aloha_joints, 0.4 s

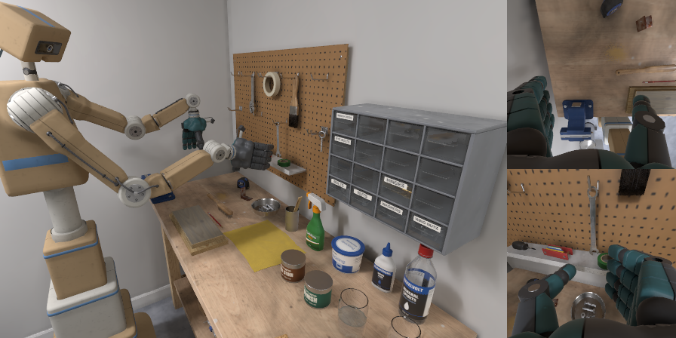R joints 32 11 79 -154 36 -101, 815 -189 326, 93 25 -27, 25 -97 -2, 59, tips 0 -44 181, 43 41 183, 14 41 183, -14 41 183, -43 41 183. L joints 53 15 64 18 -116 100, 653 243 272, 0 0 -100, 0 -100 0, 156, tips 0 97 180, 43 -93 183, 14 -93 183, -14 -93 183, -43 -93 183. Torso joints 736. Camera 183 -1260 715, 45 82 -35, 87 -49 -2
[0.932, 0.269, 1.123, 0.313, -2.022, 1.739, 1.00, 0.000, 0.097, 0.180, 0.043, -0.093, 0.183, 0.014, -0.093, 0.183, -0.014, -0.093, 0.183, -0.043, -0.093, 0.183, 0.552, 0.198, 1.385, -2.696, 0.622, -1.763, 0.38, 0.000, -0.044, 0.181, 0.043, 0.041, 0.183, 0.014, 0.041, 0.183, -0.014, 0.041, 0.183, -0.043, 0.041, 0.183, 0.736]

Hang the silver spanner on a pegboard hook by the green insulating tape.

[0.935, 0.269, 1.115, 0.312, -2.018, 1.737, 1.00, 0.000, 0.097, 0.180, 0.043, -0.093, 0.183, 0.014, -0.093, 0.183, -0.014, -0.093, 0.183, -0.043, -0.093, 0.183, 0.434, 0.218, 1.608, -2.715, 0.724, -1.713, 0.39, 0.000, -0.045, 0.180, 0.043, 0.041, 0.183, 0.014, 0.041, 0.183, -0.014, 0.041, 0.183, -0.043, 0.041, 0.183, 0.736]
